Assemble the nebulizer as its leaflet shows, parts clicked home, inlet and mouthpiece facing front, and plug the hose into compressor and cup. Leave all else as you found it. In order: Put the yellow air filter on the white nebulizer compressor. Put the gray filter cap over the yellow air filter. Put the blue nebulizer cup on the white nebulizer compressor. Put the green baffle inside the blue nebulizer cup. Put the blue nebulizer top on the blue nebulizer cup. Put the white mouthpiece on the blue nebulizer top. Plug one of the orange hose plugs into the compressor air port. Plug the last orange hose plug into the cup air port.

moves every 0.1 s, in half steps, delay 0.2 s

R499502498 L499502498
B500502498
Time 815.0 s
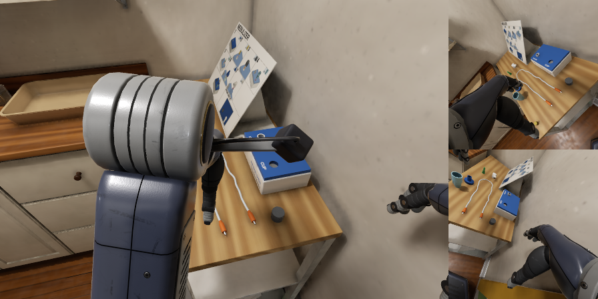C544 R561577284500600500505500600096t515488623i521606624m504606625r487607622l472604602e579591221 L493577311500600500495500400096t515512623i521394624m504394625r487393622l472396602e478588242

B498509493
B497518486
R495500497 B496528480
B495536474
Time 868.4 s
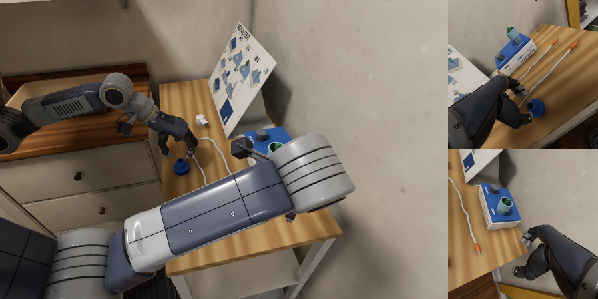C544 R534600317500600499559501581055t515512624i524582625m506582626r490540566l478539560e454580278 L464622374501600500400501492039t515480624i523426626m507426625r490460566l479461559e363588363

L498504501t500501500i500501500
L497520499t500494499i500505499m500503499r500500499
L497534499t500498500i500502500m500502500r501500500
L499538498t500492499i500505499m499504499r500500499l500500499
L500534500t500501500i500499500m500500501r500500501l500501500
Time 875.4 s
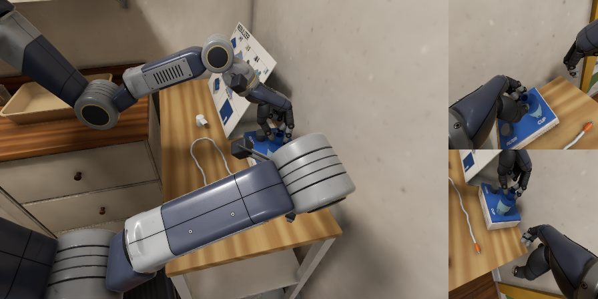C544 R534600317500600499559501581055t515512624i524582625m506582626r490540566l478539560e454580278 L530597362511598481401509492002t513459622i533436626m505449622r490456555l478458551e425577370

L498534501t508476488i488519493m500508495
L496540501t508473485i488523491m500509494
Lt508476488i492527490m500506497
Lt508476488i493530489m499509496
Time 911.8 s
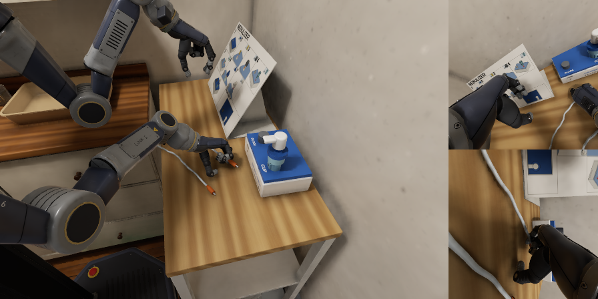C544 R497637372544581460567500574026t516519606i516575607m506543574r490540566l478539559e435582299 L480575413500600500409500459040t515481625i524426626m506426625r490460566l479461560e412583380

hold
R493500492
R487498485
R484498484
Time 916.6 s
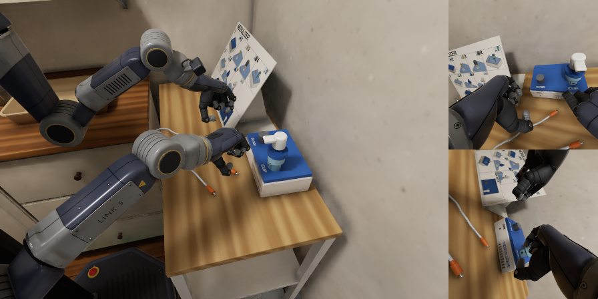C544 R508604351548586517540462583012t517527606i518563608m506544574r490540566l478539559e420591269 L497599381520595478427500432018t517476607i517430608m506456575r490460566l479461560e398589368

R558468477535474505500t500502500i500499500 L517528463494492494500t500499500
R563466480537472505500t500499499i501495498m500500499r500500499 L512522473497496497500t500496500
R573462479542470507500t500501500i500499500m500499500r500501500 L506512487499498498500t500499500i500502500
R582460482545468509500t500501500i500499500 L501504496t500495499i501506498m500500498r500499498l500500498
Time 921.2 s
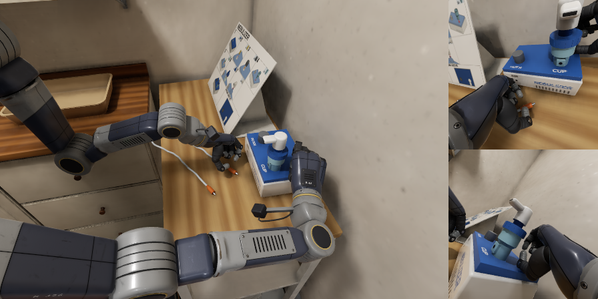C544 R545614361511553584514415551000t519539605i519559608m506543574r490540566l479539560e468592285 L503632371528593475433500426012t518472606i517434608m506457574r490460566l478461560e397614367

R507478510496500501500t498491503 L500540500
R511478520489502506500 L497528499
R510490532478506511500t500503499 L497514499
R507502540473508515500t501506498 Lt500495500i501505500
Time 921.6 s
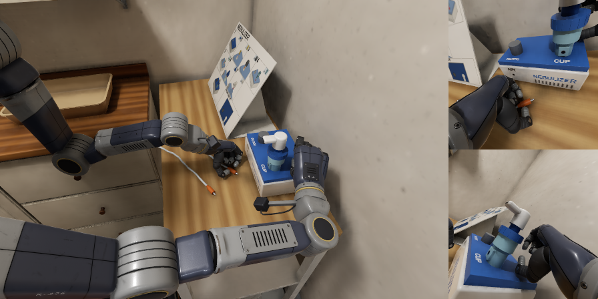C544 R547610363510557582516418555008t517529609i519559608m506543574r490540566l479539560e468592286 L503640371528593475433500426012t518472606i517434608m506457574r490460566l478461560e395614367

R505506542472510517500t501506498
R503508541476510516500 Li500505500
R500508540481508512500 Li500505500
R499508530487504506500t500501500 Li500505500
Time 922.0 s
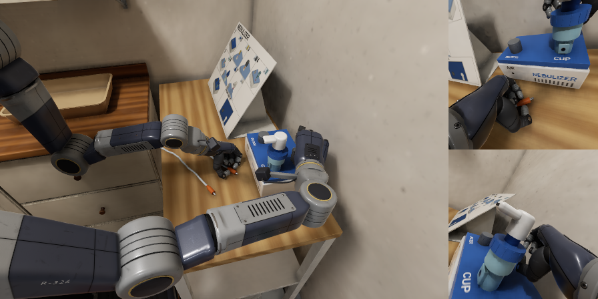C544 R548612372507573568529433568002t517534607i519559608m506543574r490540566l479539560e469590289 L503640371528593475433500426006t518468606i518438608m506457574r490460566l478461560e395614367

R498504513494502502500 Lt499499500
Lt499497500i500505500
R497500499 Lt499499499i500502499
L498504501498500501500t500495498i501505497m500500498r500500498l500500498
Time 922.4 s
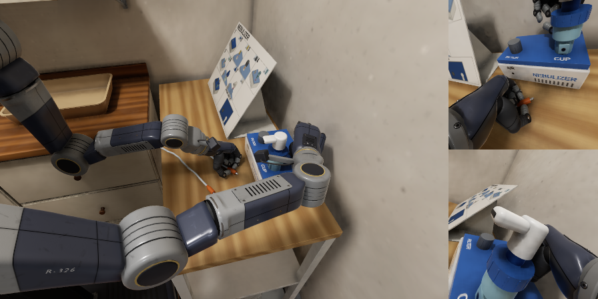C544 R548613376506577564533438572001t517535607i519559608m506543574r490540566l479539560e470588290 L503640371528593475433500426003t518467606i518442608m506457574r490460566l478461560e395614367

Lt501491495i502509494m500500497r500500497l501500497
Lt501490495i502510494m500500497
L497502499t501489495i502510495m500500497r500500497l501499497
R498510501 Lt501494498i501506498m500500497r500500497
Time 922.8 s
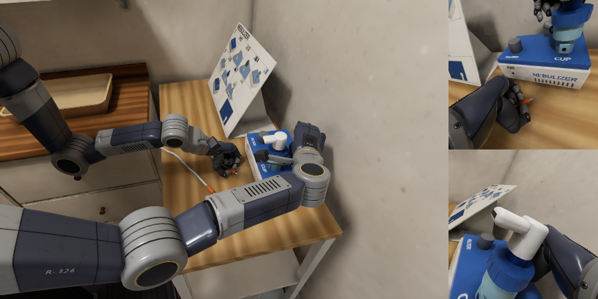C544 R548613376506577564533438572001t517535607i519559608m506543574r490540566l479539560e470588290 L503640371528593474433500426000t518466605i519443607m506457571r490460564l479461557e395614367

R498526501 Lt501496499i501504499m500500497l501500498
R497536499 Lm500500497r500500497l500500498
R499536498 Lt501495498i501506498m500500497l500500498
R497538499 Lt501494497i501507496m500500497r500499497l500500498
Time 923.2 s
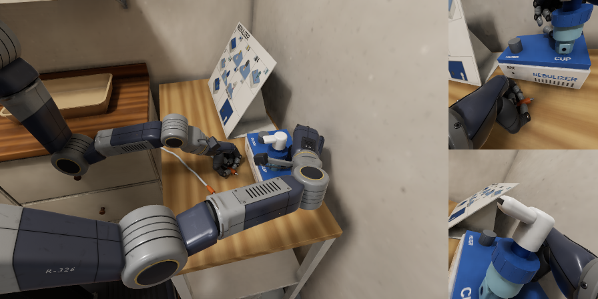C544 R548616376506577564533438571000t518537606i519559608m506543574r490540566l479539560e470588291 L503640371528593474433500426001t518466606i519443608m506457568r490460561l479460554e395614367

R496542501t499496502 Lt500496498i500505497m500500497r500499497l500499498
R497544503t498493503
Rt497491504 Lm500499498r499499498
Rt495488506 Ll500499499
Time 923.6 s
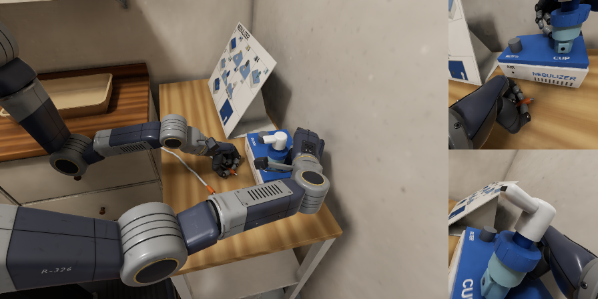C544 R548618375507577564533438571000t521543602i519559608m506543574r490540566l479539560e471586291 L503640370528593475433500426001t518466606i518443608m506457564r491459557l479459552e395614367

Rt494486506
Rt494485507 Lm500499499r500498499
Rt493484507 L504494505500498500500t500494498i501506497
R492546502t493484506 L505478509500496500500t501494497i502507496
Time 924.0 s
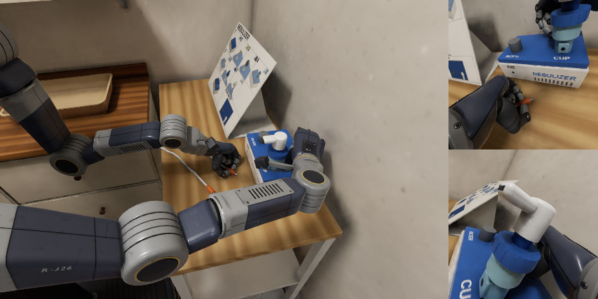C544 R549617375507577563533438572000t520541603i519559608m506543574r490540566l479539560e472586292 L503640371528593475433500426001t518466606i518443608m506455563r490458556l478458551e395614367

R492548502t492483506 L505474515500486500500t501493497i502508496
Rt492483505 L504486520501470502500
Rt492482506 L505498522501458502500
R492550501t492482505 L507502521500454500500
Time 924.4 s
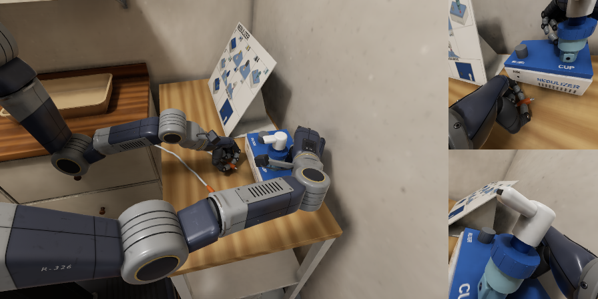C544 R549616375507577563533439572000t520539604i519559608m506543574r490540566l479539560e472585292 L503635373531593478442500419002t518466606i520443608m506455562r490457556l478458551e397614366

R491550499t491480506 L506502519500454500500
R491550499t491483504 L506502517501454502500
Rt492484504 L506502517501454502500
Rt493487502 L507502517501456502500
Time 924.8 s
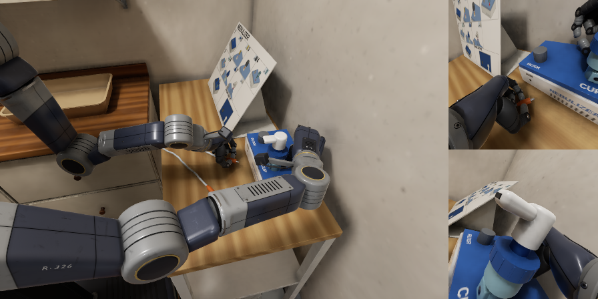C544 R549616376507577563533439572000t519537605i519559608m506543574r490540566l479539560e472586292 L503634378537593490473500404002t518466606i520443608m506455562r490457556l478458551e403612365

R492550496 L507502517501456502500
Rt493489501 L510502518500456500500
L514502517500462500500
L520504510499474503500
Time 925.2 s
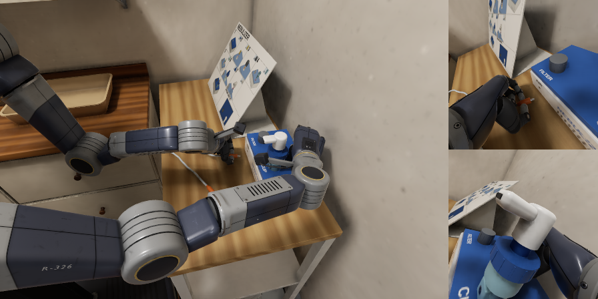C544 R549616376507577563533439572000t519538603i519559608m506543574r490540566l479539560e471586292 L504633382538592503507501400002t518466606i520443608m506455562r490457556l478458551e412609362

L521504506499486503500
hold
Rt494488504 L505504503
Rt493487504 L503504503500500500500
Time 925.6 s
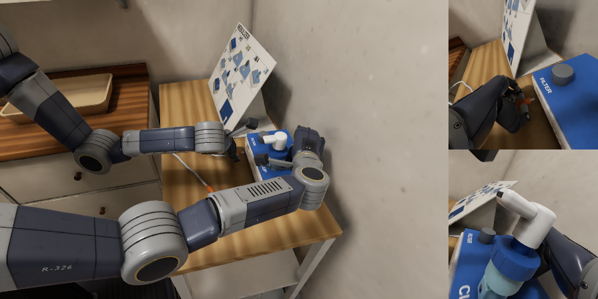C544 R549616376507577563533439572000t519539601i519559608m506543574r490540566l479539560e471586292 L507633383537593507520500402002t518466606i520443608m506455562r490457556l478458551e418605361

Rt494488504
Rt494487504
Rt494488504
Rt494487504
Rt494488504
Rt494487505
Rt494488504 Lt502493497
Rt494487505
Rt494488504
Rt494487505
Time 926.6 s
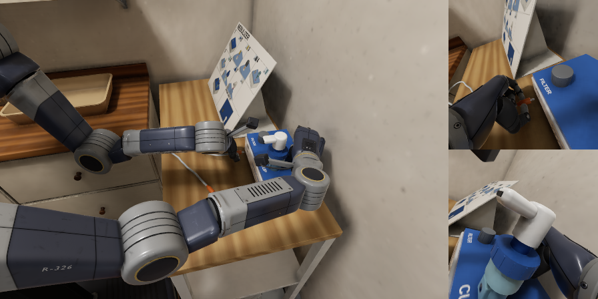C544 R549616375507577563533439572000t519539600i519559608m506543574r490540566l479539560e471586292 L507633383537593508520500402002t518466606i520443608m506455562r490457556l478458551e418605361

Rt494488504
hold
Rt494487505
hold
Rt495488504
Rt495487505
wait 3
Rt495488504
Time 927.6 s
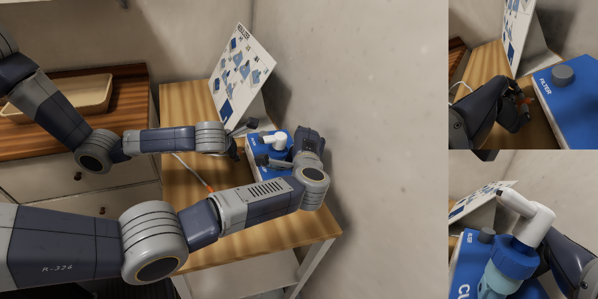C544 R549617375507577563533439572000t520539600i519559608m506543574r490540566l479539560e471586292 L507633383537593508520500402002t519466606i520444608m506455562r490457556l478458551e418605361

hold
hold
R492544501t495487505
Rt494487505
R492546501
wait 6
Lt502492497
hold
hold
hold
hold
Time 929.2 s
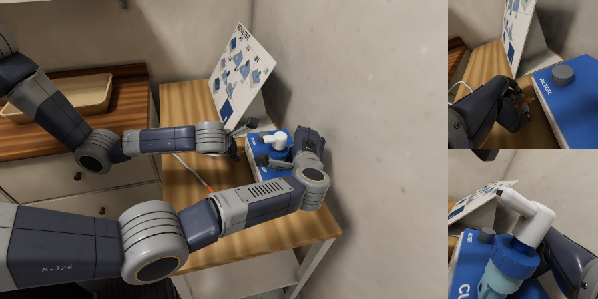C544 R549617375507577563533439572000t520539600i519559608m506543574r490540566l479539560e471586292 L507633383537593508520500402001t519465606i520443608m506455562r490457556l478458551e418605361

hold
hold
hold
hold
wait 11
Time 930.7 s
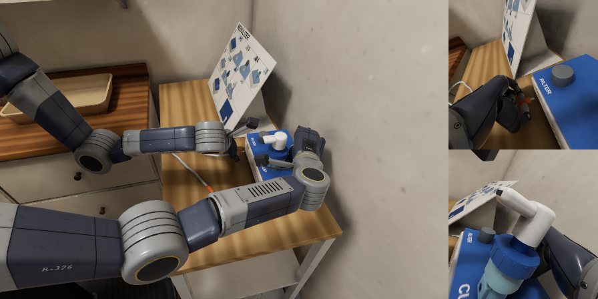C544 R549617375507577563533439572000t520539600i519559608m506543574r490540566l479539560e471586292 L507633383537593508520500402001t519465606i520443608m506455562r490457556l478458551e418605361

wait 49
Rt493487505
hold
hold
hold
hold
hold
hold
hold
Rt494488504
Rt494487504
hold
Rt494487505
hold
hold
hold
L509506503498500507500
L514506504497498511500t502492496
L516506505499498509500i500508495
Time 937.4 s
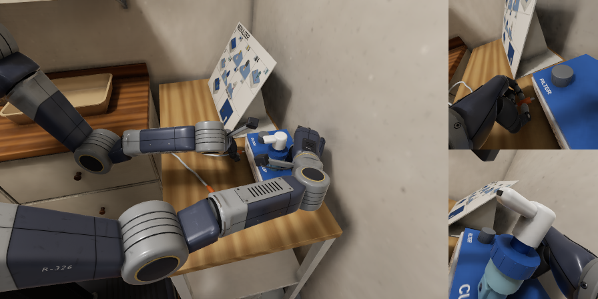C544 R549616375507577563533439572000t519539600i519559608m506543574r490540566l479539560e471586292 L507633384535593507520500402001t519465606i520443608m506455562r490457556l478458551e419605361

L514504504499500504500
L514504504
L514506504
Rt495487505 L509506503
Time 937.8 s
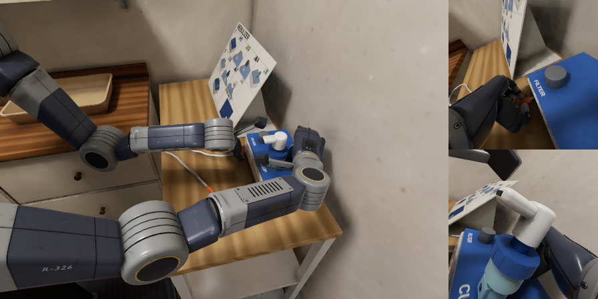C544 R549616375507577563533439572000t519539600i519559608m506543574r490540566l479539560e471586292 L510633384531595507520500402001t520465606i519444608m506455562r490457556l478458551e423602360

Lt502490496i502509495
Lt502488495i502511494
Lt502486494i503513493
Lt502485492i503514491
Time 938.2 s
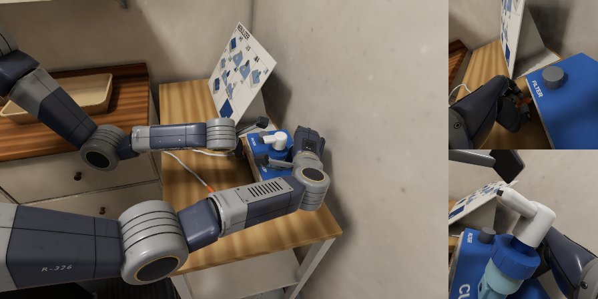C544 R549616375507577563533439572000t520539600i519559608m506543574r490540566l479539560e472586292 L510633384531595507520500402001t519465606i519444607m506455562r490457556l478458551e424602360

Lt503483491i504516490
Lt503482490i504516489
hold
hold
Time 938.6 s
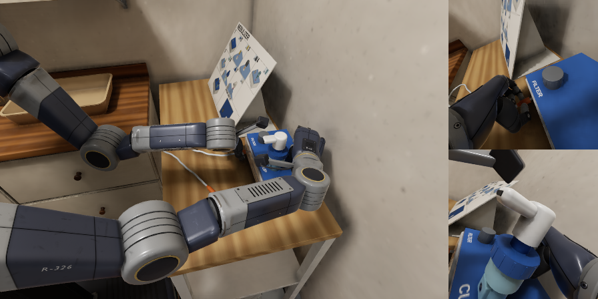C544 R549616375507577563533439572000t520539600i519559608m506543574r490540566l479539560e472586292 L510633384531595507520500402001t519465606i519444608m506455562r490457556l478458551e424602360

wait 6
L508504506
L511504507
L513504506
L515504508
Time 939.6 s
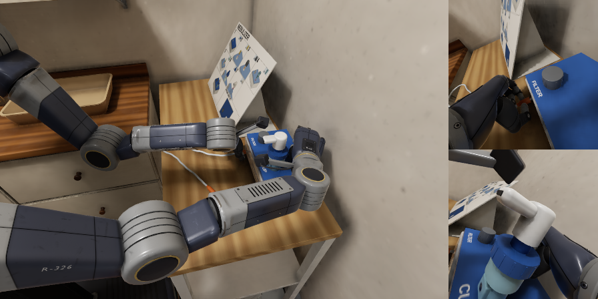C544 R549617375507577563533439572000t520539600i519559608m506543574r490540566l479539560e472586292 L511633384531595507520500402001t519465606i519444608m506455562r490457556l478458551e424602360

L519502507
L521502506
L523502505
L521502506
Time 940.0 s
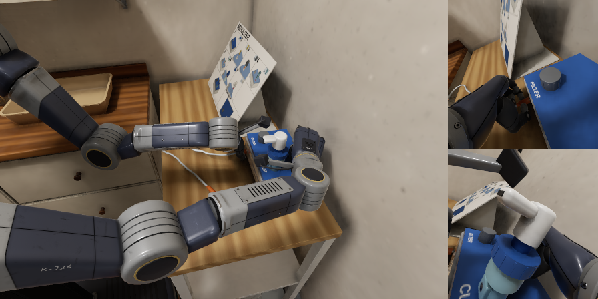C544 R548616375507577563533439572000t519539600i519559608m506543574r490540566l479539560e472586292 L512633385531595507520500402001t518465606i519444608m506455562r490457556l478458551e426601360

hold
Lt503483490i504517489
L512504505
L508504504
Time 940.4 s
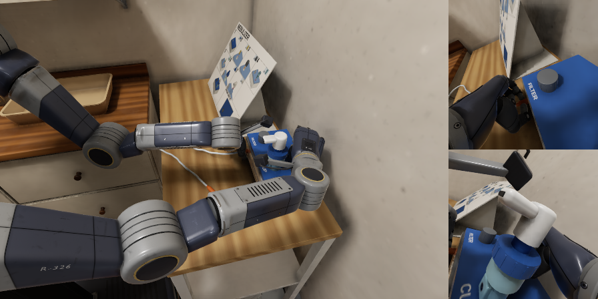C544 R548616376507577563533439572000t519540600i519559608m506543574r490540566l479539560e472586292 L513633385531595507520500402000t517465606i519444607m506455562r490457556l478458551e426600360

Rt497487505 L503504503
Rt496487505 L501506502
hold
hold
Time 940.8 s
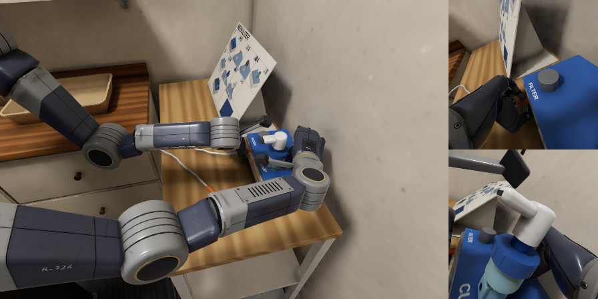C544 R549616375507577563533439572000t520539600i519559608m506543574r490540566l479539560e472586292 L512633385532595507520500402000t518465606i519444608m506455562r490457556l478458551e425601360

Lt501486492i503513492
Lt501491495i502509495m500500499l500499499
L503506503t500492496i501508496
L506510506
Lm500500501
Li502509495l500501501
Lt502489495i502511494
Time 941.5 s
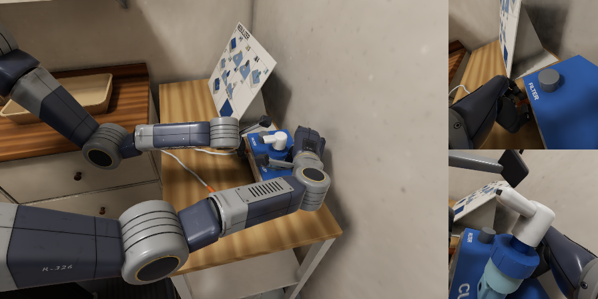C544 R549617375507577563533439572000t520539600i519559608m506543574r490540566l479539560e472586292 L512633385531595507520500402001t517465606i519444608m506455561r490457555l478457550e426601361

Lt502487493i502512493
Lt502485492i503514492
Lt503483491i503516490l501500500
Lt503482490i501517489
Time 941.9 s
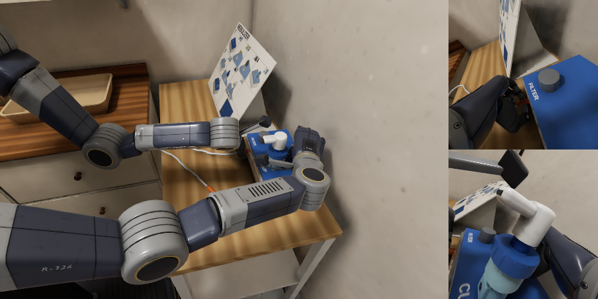C544 R549616375507577563533439572000t520539600i519559608m506543574r490540566l479539560e472586292 L512634385531595507520500402001t517465606i521444608m506455563r490457556l478458551e425601361

Li503516489
hold
hold
Rt495487505
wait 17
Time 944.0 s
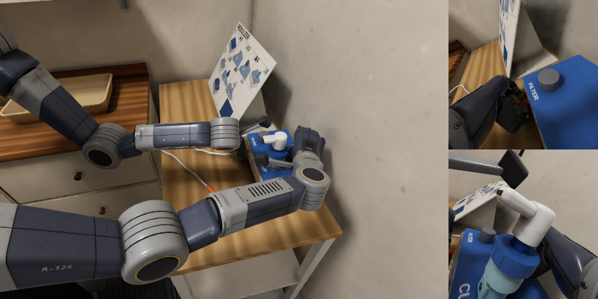C544 R549616375507577563533439572000t520539600i519559608m506543574r490540566l479539560e472586292 L512633385532595507520500402001t517465606i519444607m506455563r490457556l478458551e425601361

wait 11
L503506503
hold
hold
hold
hold
hold
hold
hold
Lt504485492i503513492
Lt502494497i501505497
Lt500501500i500499500
Lt500502500i500498500
L503506503t500504500i500497500
Lt500504500i500497500
Lt500508501i499491500m500501505r500501502l500501501
Lt500506501m500501506r500502506l501502505
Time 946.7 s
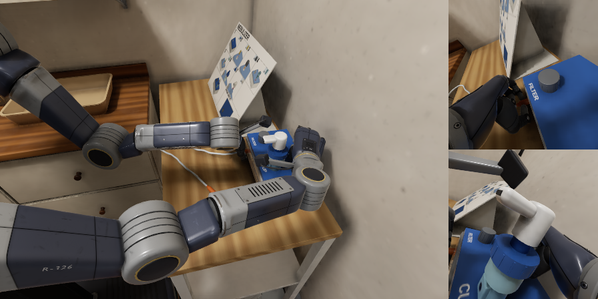C544 R549616375507577563533439572000t520539600i519559608m506543574r490540566l479539560e472586292 L512633385531595507520500402006t517469606i519441608m506455563r490457556l478458551e425601361

Lt501502500i499495500m500500506r500502504l500501504
Lm500500506r500502507l500501503
R492544501 L502502499m500500505l501502503
R492534501 L497490499t500499500m500501504r500501505l501502503
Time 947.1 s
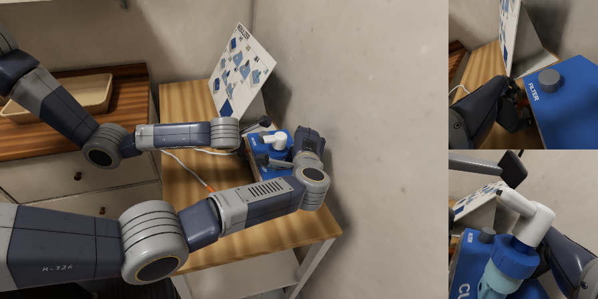C544 R549616375507577563533439572000t520539600i519559608m506543574r490540566l479539560e472586292 L512634385531595507520500402014t517474606i517434608m506456570r490459561l478460555e425601361

R491520499 L490476495500502500500r500500502
R492504494506498498500 L476480476500518500500m500500501r500500501l500500502
R491490486509496495500 L460494454501538497500m500500501r500500501
R490490470518494490500 L455502445500552494500
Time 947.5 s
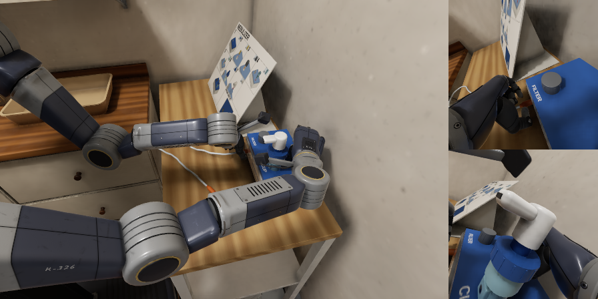C544 R548616376506577563533439572000t518536602i519559608m506543574r490540566l479539560e470587291 L510630383532595505515500401013t517473606i517434608m506457573r490460565l479462558e422603361

R490494457526492483500 L458506448500558494500l500499501
R487500454530490482500 L462508453498560494500
R486504456531490484500t500497501 L463508455498560494500
R482506457527492485500t501497501 L463508455498560494500
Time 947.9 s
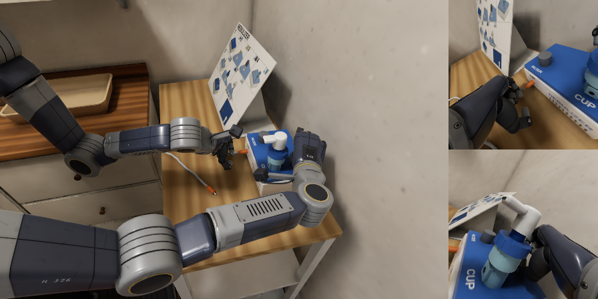C544 R547613368510565575522425563007t515529605i519559608m506543574r490540566l479539560e468591288 L501630371535593491473500404012t517473606i517434608m506457574r490460566l478461559e404612363

R479506461520494489500 L464508455496560495500
R483508474511496494500 L464508455496556495500
Rt501495501 L466508454496550495500
Rt502495501 L470508459497536497500
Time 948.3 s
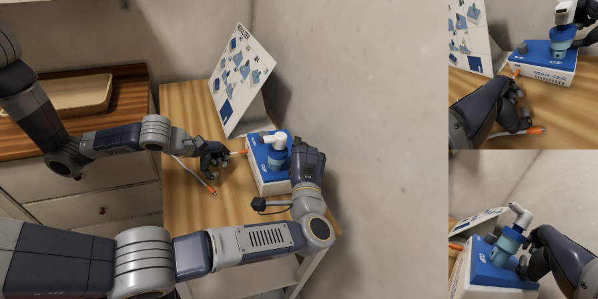C544 R544612362511553584513415552005t516531604i519559608m506543574r490540566l479539560e466594286 L493631361530592474434501425012t517473606i517434608m506457574r490460566l478461560e388615366

L475506468497522499500
L486504481498512501500
Rt502495502 L494504494
hold
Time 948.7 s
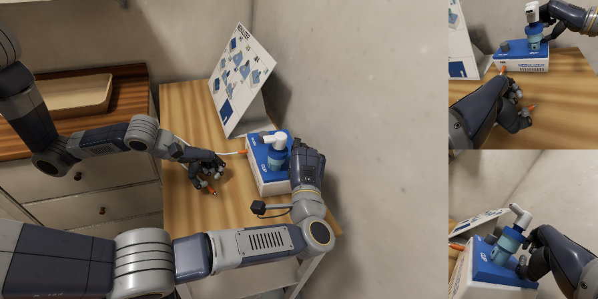C544 R544612361511553584513415551005t517531604i519559608m506543574r490540566l479539560e466594285 L488632354526591467421500439012t517473606i517434608m506457574r490460566l478461560e381615367

hold
Rt502495501
hold
L499500498
L497498497
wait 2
